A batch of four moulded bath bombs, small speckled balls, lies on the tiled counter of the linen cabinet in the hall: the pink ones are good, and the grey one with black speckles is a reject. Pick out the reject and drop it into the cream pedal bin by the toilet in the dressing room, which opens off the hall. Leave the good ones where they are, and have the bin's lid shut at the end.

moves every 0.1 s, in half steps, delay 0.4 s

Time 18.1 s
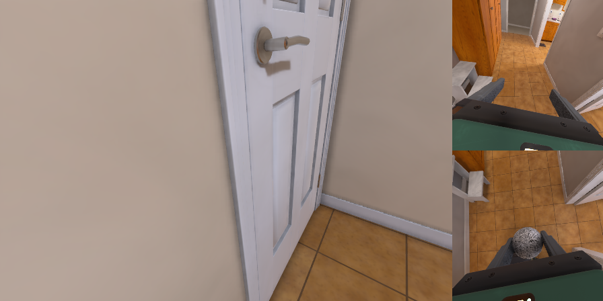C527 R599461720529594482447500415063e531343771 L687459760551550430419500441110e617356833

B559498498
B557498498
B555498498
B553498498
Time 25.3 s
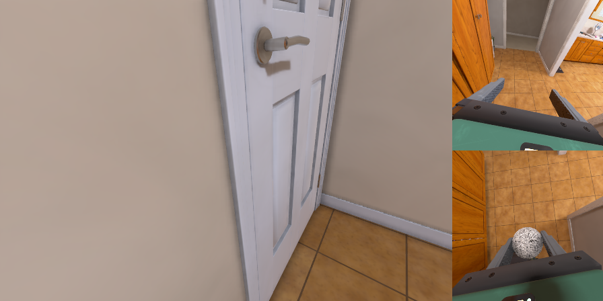C527 R905461475529594482448500415063e840343523 L993459515552550431420500440110e926356585

B540500501
B537500501
B534500501
B530500500
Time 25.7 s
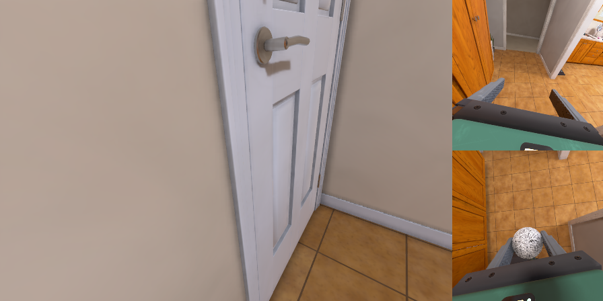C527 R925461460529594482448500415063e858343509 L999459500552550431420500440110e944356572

B527500500
B524500500
B520500500
B517500500
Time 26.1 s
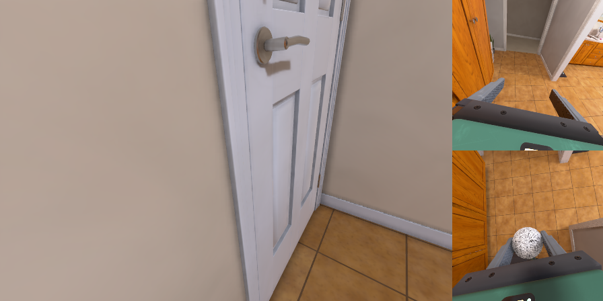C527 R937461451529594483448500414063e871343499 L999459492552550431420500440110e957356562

B514500501
B510500501
B506500500
hold
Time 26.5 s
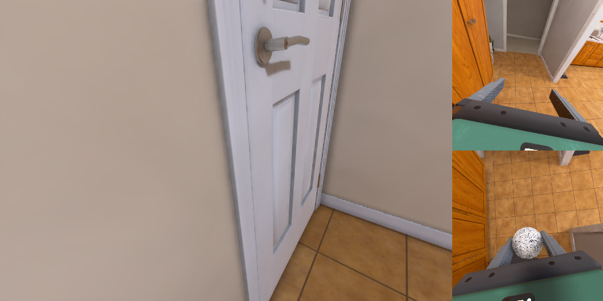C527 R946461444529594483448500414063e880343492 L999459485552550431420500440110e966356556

B503501498
B507503493
B514505486
B520508480
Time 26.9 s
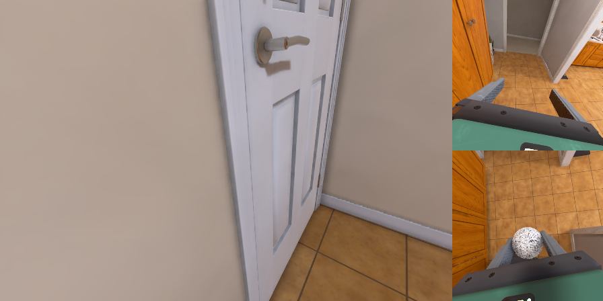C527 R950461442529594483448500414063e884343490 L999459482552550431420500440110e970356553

B526510475
B532512470
B538514465
B543516459
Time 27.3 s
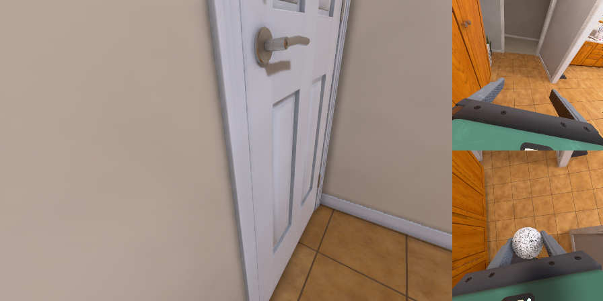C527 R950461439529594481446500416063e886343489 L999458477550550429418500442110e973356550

B548517455
B552518451
B556519447
B559520444
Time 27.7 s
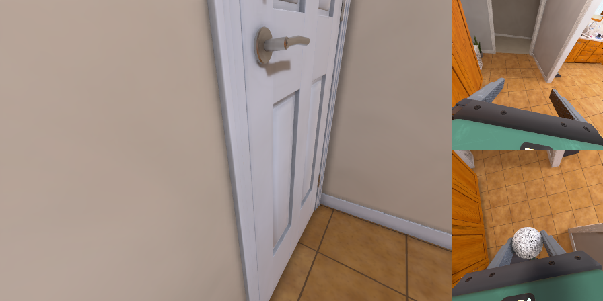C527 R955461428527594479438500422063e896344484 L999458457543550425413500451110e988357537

B561521442
B563522440
B565522439
B566522438
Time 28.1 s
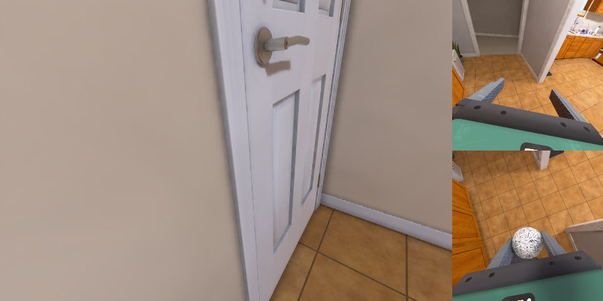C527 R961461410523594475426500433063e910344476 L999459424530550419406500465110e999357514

B567522438
B566522438
B565522439
B563522441
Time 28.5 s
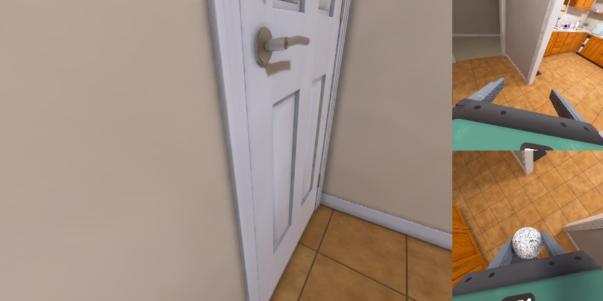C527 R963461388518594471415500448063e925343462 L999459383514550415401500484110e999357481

B561521443
B558520445
B554519448
B550517452
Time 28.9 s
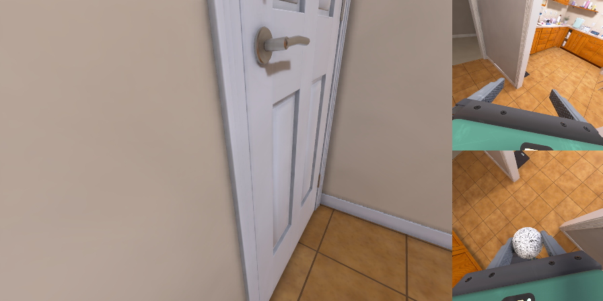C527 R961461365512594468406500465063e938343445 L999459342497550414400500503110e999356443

B546516456
B542515461
B536513466
B530511471
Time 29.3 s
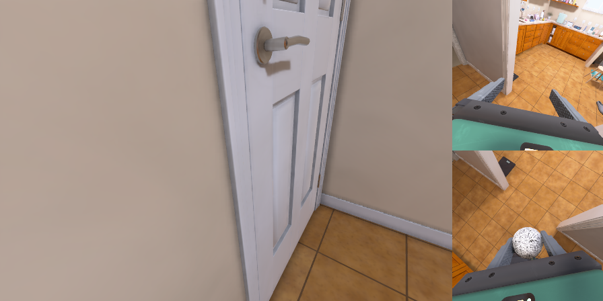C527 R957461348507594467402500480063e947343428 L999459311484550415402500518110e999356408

B525509476
B519507482
B512505488
B506503494
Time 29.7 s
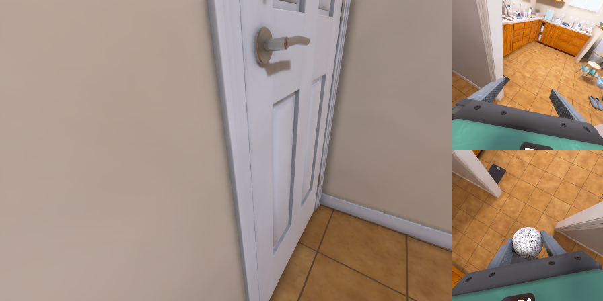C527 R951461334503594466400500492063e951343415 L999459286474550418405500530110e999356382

hold
hold
hold
hold
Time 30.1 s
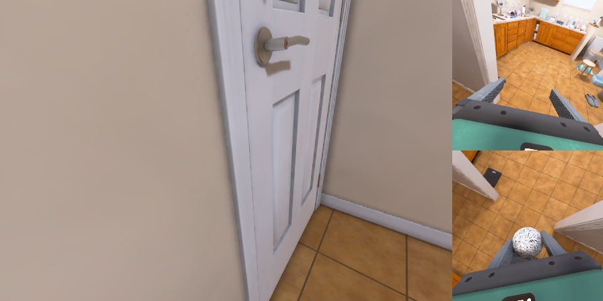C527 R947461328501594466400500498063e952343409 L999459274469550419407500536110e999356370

hold
hold
hold
hold
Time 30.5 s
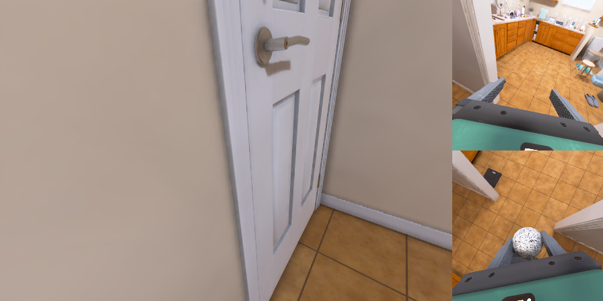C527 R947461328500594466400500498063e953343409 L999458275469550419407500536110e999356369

B501500500
B505500499
B510500498
B515501497
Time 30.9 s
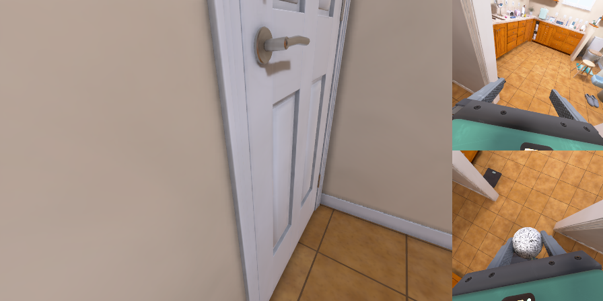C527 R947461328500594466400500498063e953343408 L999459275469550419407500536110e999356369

B520501496
B524501495
B529501495
B533502494
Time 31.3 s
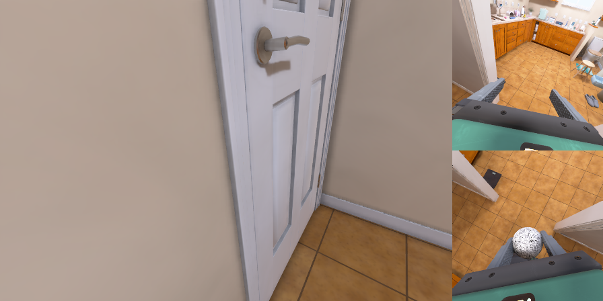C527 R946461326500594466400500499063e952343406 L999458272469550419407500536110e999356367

B538502493
B542502492
B545502491
B549502490
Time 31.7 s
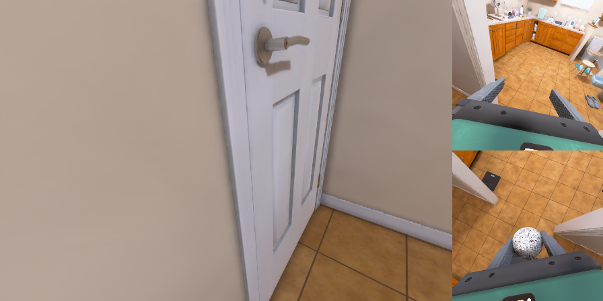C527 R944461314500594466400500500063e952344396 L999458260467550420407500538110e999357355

B553502490
B556502489
B559502489
B562502488
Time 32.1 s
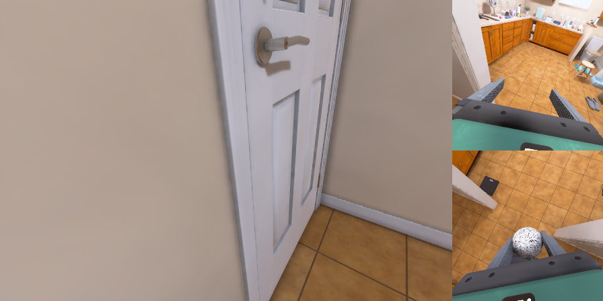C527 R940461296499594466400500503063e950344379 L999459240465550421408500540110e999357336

B564502488
B566503487
B568503487
B569502487
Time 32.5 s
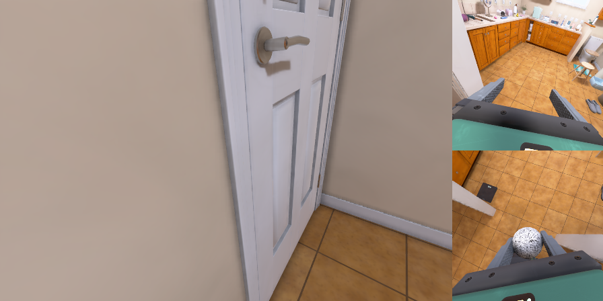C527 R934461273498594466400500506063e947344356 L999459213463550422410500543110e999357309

B570502486
B571503486
B572503486
B573502486
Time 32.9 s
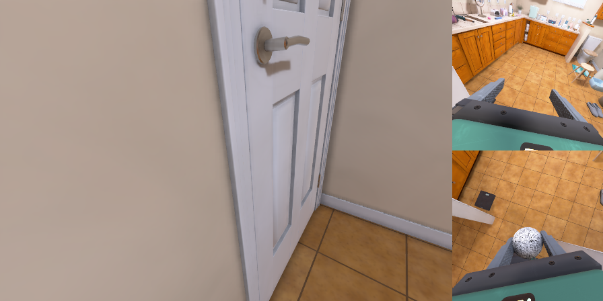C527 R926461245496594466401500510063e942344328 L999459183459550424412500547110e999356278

B572502486
B571503487
B571503487
B570503486
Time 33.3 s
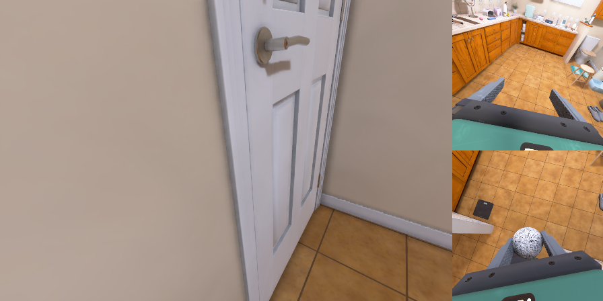C527 R916461216495594467401500515063e935343299 L987459151456550425414500551110e999356244

B568502486
B566502487
B565503488
B562503488
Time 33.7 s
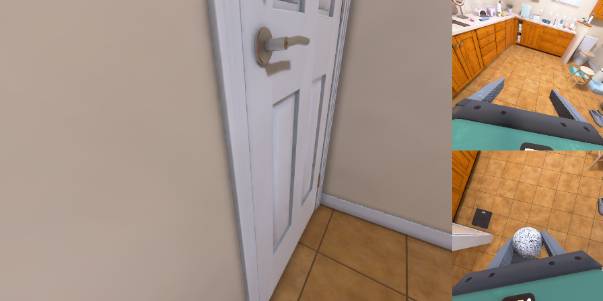C527 R904461188494594467402500519063e927343269 L973459119453550427416500554110e999356211

B559502489
B557502489
B554502490
B550502491
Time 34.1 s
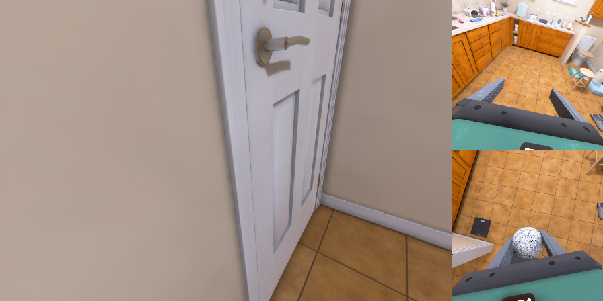C527 R894461165492594467403500523063e919343242 L960459094450550429418500557110e999356180

B546502491
B542502491
B538502492
B534501494
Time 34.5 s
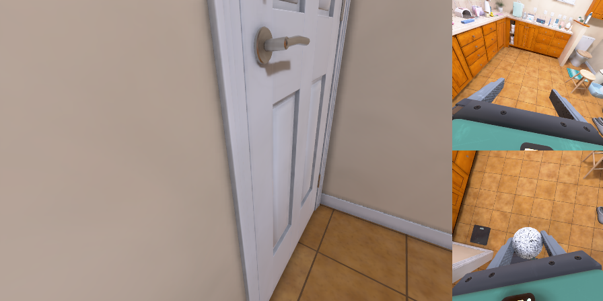C527 R882461140491594468403500526063e911343219 L945459067448550431420500560110e995356154

B530501495
B525501495
B520501496
B516501497
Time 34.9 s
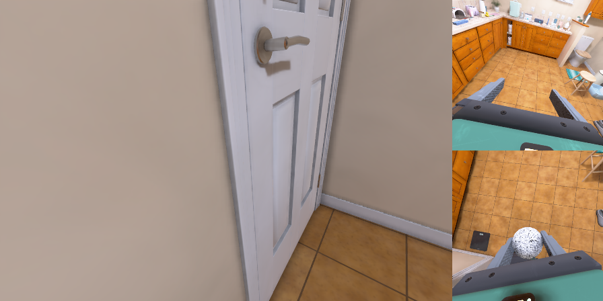C527 R875461127490594468404500528063e904343202 L936459052446550432422500562110e987356135

B511501498
B506500499
hold
B503500499
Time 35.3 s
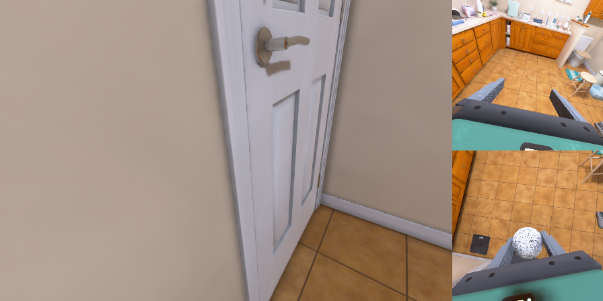C527 R869461116490594468405500530063e900343192 L929459040445550433423500564110e982356124

B506500499
B510500499
B513501499
B517501499
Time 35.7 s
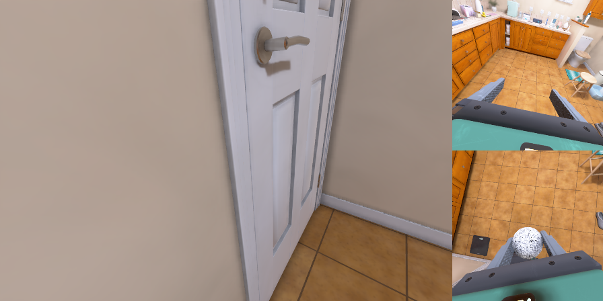C527 R868461114490594468405500530063e899343189 L928459038445550433423500564110e980356120

B521501498
B525501498
B528501498
B531501497
